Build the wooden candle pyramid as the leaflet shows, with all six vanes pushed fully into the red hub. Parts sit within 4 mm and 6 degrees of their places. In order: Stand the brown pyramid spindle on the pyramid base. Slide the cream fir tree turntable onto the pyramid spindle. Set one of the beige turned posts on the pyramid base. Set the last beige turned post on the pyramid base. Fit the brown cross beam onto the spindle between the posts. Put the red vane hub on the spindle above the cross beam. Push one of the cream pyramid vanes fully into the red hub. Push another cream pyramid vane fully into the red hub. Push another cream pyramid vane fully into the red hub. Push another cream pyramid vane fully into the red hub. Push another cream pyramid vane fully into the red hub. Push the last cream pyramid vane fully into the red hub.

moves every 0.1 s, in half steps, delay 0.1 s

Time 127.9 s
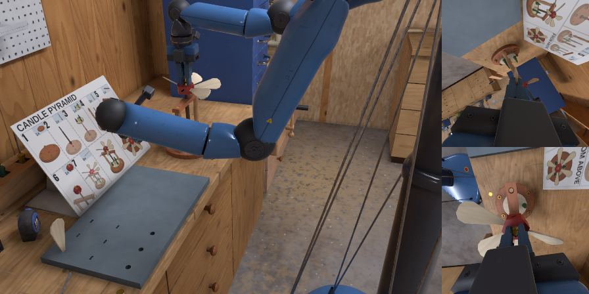C530 R467616566500600501404500526014e543559543 L445622504513548587436437545003e516606445

L531480578532516505500
L530478576530516504500
L530478576530516504500
L532482577530516504500
L528488567523512504500
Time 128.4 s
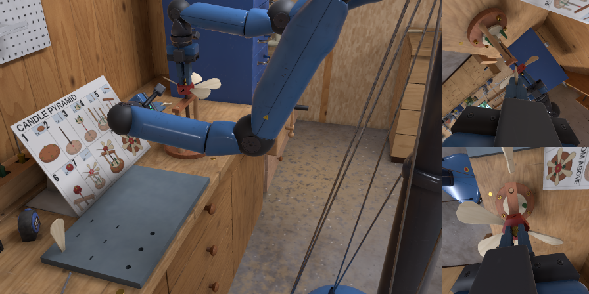C530 R467616566500600501404500526014e543559543 L453617525526522594446423533003e515605451

L521494554512506503500
L514500536506502501500
L505500515
hold
hold
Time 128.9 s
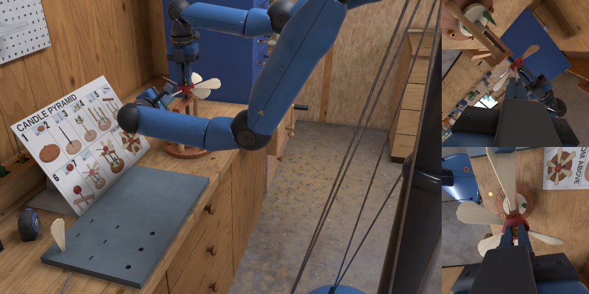C530 R467616566500600501404500526014e543559543 L457616536530514594449419528003e515605453

hold
hold
L502500501
L504500505
L504500509498500499500
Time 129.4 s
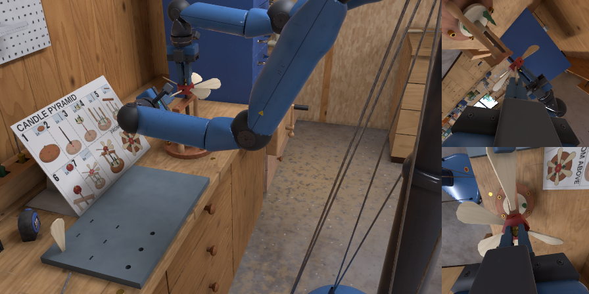C530 R467616566500600501404500526014e543559543 L457616536530514594449419528003e515605453

L506500510
L506500510
L506502510
L504502509
L503500511
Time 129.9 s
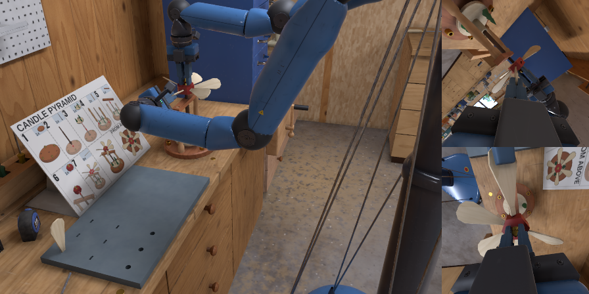C530 R467616566500600501404500526014e543559543 L459616539530515594448419529003e516605454

L503500511499500502500
L504500509
L504502509
L505502512
L505502512
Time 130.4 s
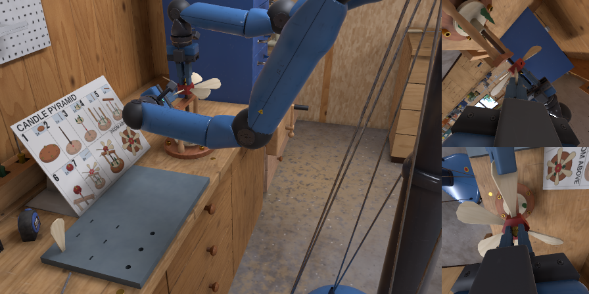C530 R467616566500600501404500526014e543559543 L459616542530515594449419529003e516604455

L504500509
hold
hold
L500500500500500500522
hold
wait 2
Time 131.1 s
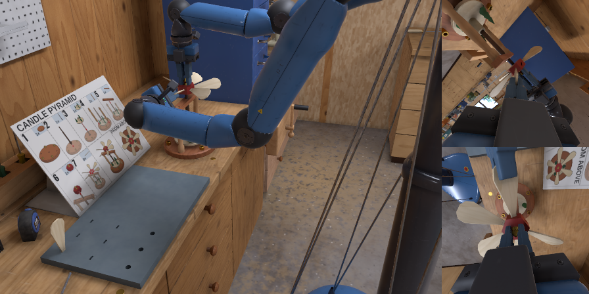C530 R467616566501600501404500526014e543559543 L460617543530515594449419529003e516604456

hold
hold
L499498497
L493496477
L484494451
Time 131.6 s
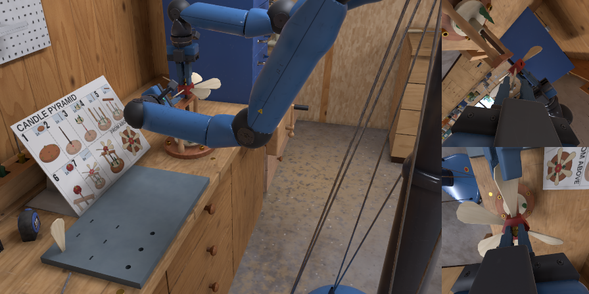C530 R467616566500600501404500526014e543559543 L459616541530515594449419529025e516604455

L473496428494498499500
L463502413486494496500
L457512415477488496500
R500500500500498500500 L457520424473486495500
R502500501500492500500 L455524430470484496500
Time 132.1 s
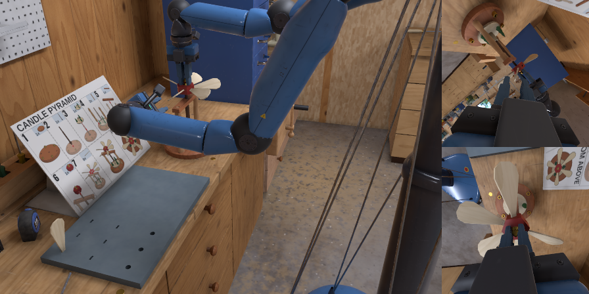C530 R467616566500600501403500526014e543559543 L451618521524526593445425536025e515605450

R502500501500484500500 L454524429468484495500
R502500501500476500500 L454526429468484495500
R500500500500470500500 L455526427468484495500
R500500500500466500500 L455524427467484497500
R500500500500466500500 L456524428467482497500
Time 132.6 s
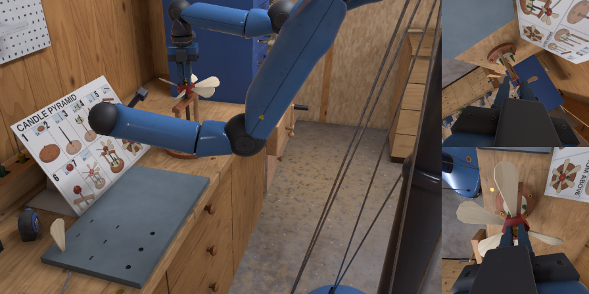C530 R467616566500600501400500502014e544560543 L437625499511555583434442547025e510603444

R500500500500466500500 L457526426468482495500
R500500500500466500500 L456524425468484495500
R500500500500466500500 L456524425468484495500
R500500500500466500500 L457524426468484495500
R501500498500466500500 L458524425468484495500
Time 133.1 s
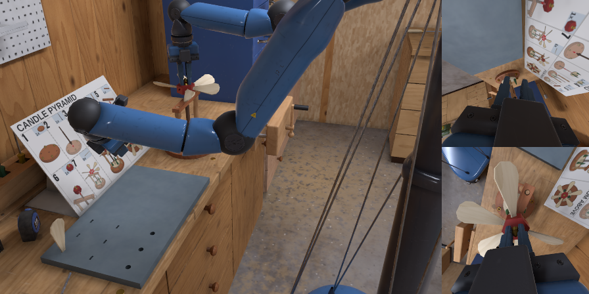C530 R467616566500600501405500470014e544560543 L425632479503576564423460551025e503599441

R501500498500468500500 L457522424467484497500
R500500500500468500500 L457522424467484497500
R500500500500466500500 L458522425468482495500
R500500500500466500500 L457520424468482495500
R500500500500468500500 L457520424467484497500
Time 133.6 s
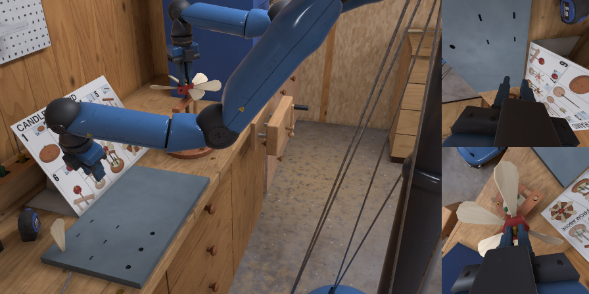C530 R467616566500600501419500441014e544560543 L414639457499592539414479547025e494593438

R500500500500474500500 L460520423467484497500
R502500501500480500500 L460520423467484497500
L460520423468484495500
R500500500500496500500 L460518426470484496500
L468514437473486498500
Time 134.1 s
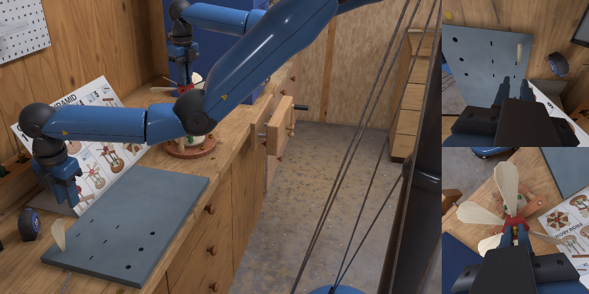C530 R467616566500600501429500429014e544560543 L403644436500599510407496537025e483583436

L476510454479490500500
L486506476488494500500
hold
hold
hold
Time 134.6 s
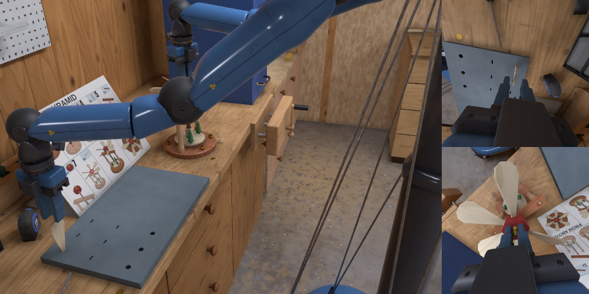C530 R467616566500600501430500429014e544560543 L400646429500600500405500532025e479578435

hold
L497514501
L496530500500502500500
L498534499
L500528500
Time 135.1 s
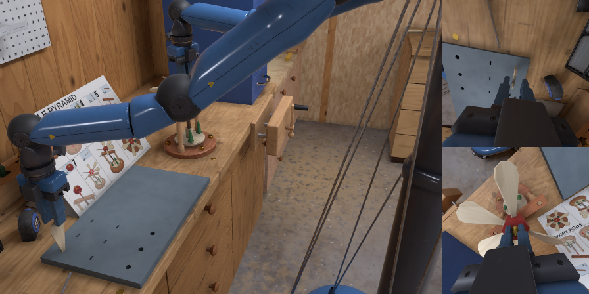C530 R467616566500600501429500429014e544560543 L399651429500600500406500533025e477576435

L500516500
L500504500
hold
hold
L500498500500500500475
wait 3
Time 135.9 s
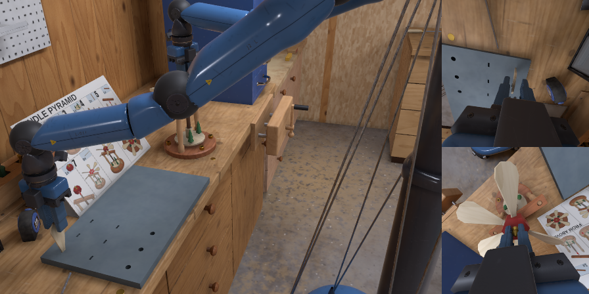C530 R467616566500600501429500429014e544560543 L399653429500600500406500533025e476575435

hold
hold
hold
hold
L500488500
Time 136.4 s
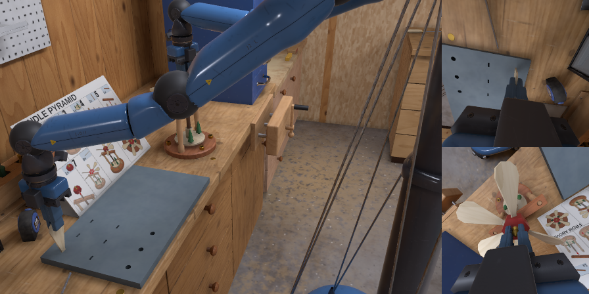C530 R467616566500600501429500429014e544560543 L399653429500600500406500533003e476575435

L500466500
L502446504
L505436508502502501500
L515444525511506502500
L530460552522510502500
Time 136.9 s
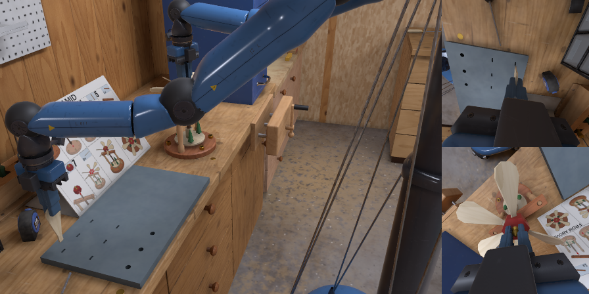C530 R467616566500600501429500429014e544560543 L400640432499600504406498535003e481580436

L539476572528514503500
L542484578530516504500
L542486578533518503500
L542486578533518503500
L543486581533516503500
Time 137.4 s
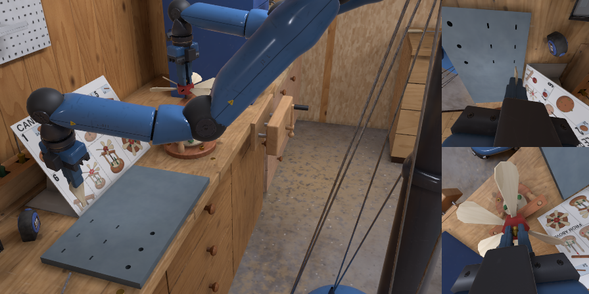C530 R467616566500600501429500429014e544560543 L411634452497595531413483545003e491591438

L543486581533516503500
L544484579533518503500
L543484576533518503500
L543484576533516503500
L544482579535516504500
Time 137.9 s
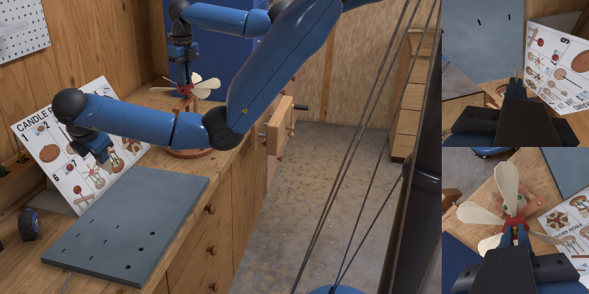C530 R467616566500600501429500429014e544560543 L421631472500583555420467551003e498597440

L545482577535516504500
L543482576532516505500
L543482576532518505500
L544480575532518505500
L544480575533516503500
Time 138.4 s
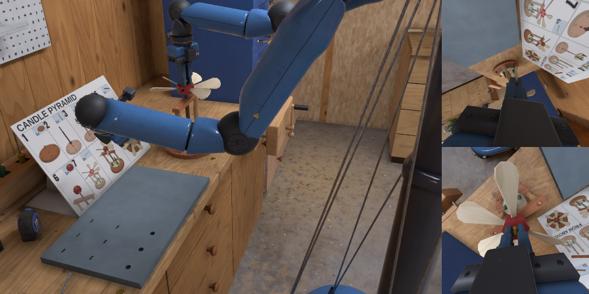C530 R467616566500600501429500429014e544560543 L434625495508561579432446549003e508602444

L545482573533516503500
L545480573532516505500
L544480572532516505500
L544480572532516505500
L545480570532516505500
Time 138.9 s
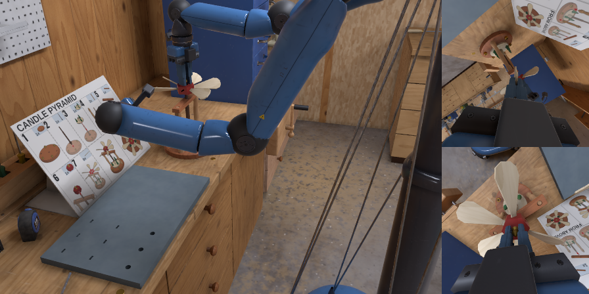C530 R467616566500600501429500429014e544560543 L446620516519535592442429540003e513604448

L545480570530516504500
L545480570530516504500
L539486564524512503500
L529496554513506501500
L516500535
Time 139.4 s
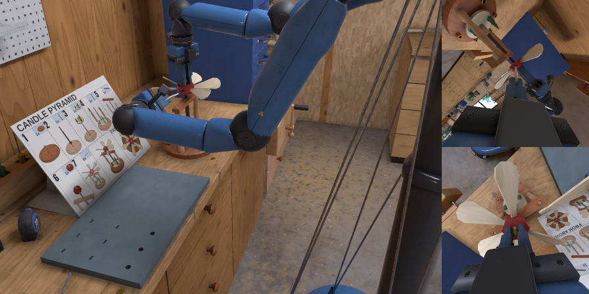C530 R467616566500600501429500429014e544560543 L456616534530515594448420529003e514604453

L505500515502502501500
hold
L501500498500500500500
hold
L500500500
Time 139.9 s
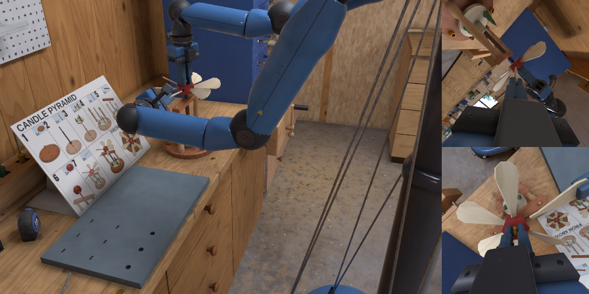C530 R467616566500600501429500429014e544560543 L457616536530514594448419529003e515604454

L501500503
L503500506
L507500509
L507500509500498500500
L506500510
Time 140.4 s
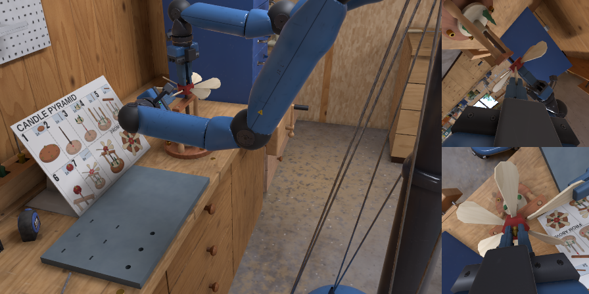C530 R467616566500600501429500429014e544560543 L458616538530514594448419528003e515605454

L506500510
L504500509
L503502511
L503502511
L503500511
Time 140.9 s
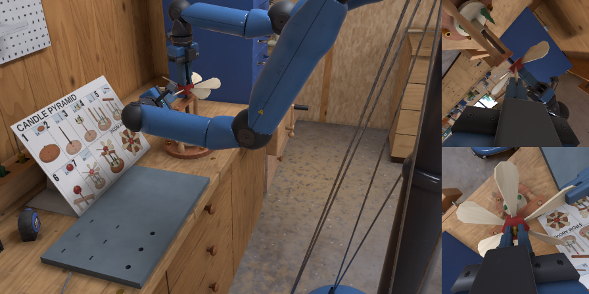C530 R467616566500600501429500429014e544560543 L459617540530514594448419528003e515604455

L503500511
L504502509
L503502506
L502500504
hold
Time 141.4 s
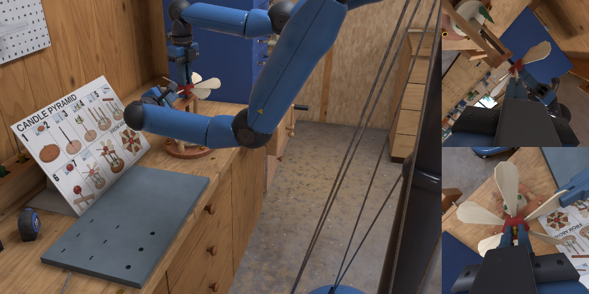C530 R467616566500600501429501429014e544560543 L460617542530514594448419528003e516604456

hold
R501500498500500500526 L499500502500500500522
hold
hold
hold
hold
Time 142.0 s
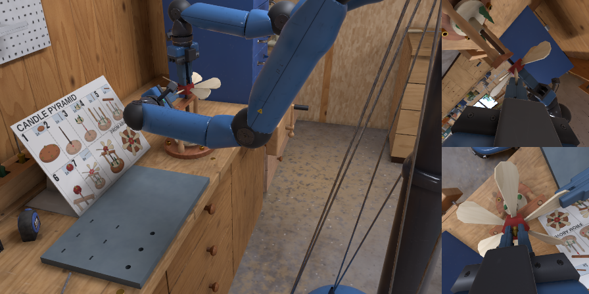C530 R467616566500600501429501429017e544561543 L460617543530514594448419528017e515604456

R500500500
hold
hold
R500494500 L501498494
R500480500 L495496476
